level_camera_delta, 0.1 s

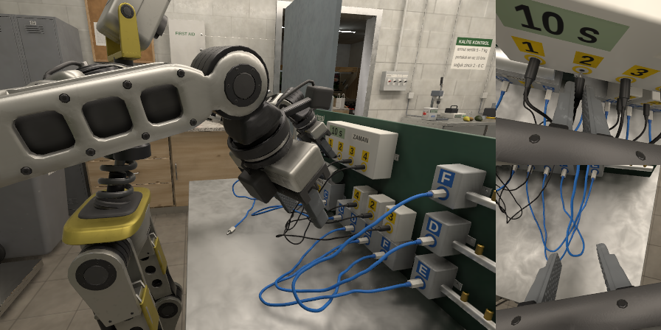R 80 161 324, 47 81 36, 60 0 -80, 45. L 256 187 766, 65 75 14, 21 0 -98, 11. Base. Camera 445, 0 29 96, 100 -1 0

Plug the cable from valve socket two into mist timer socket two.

L507500502500500500489 B500500500
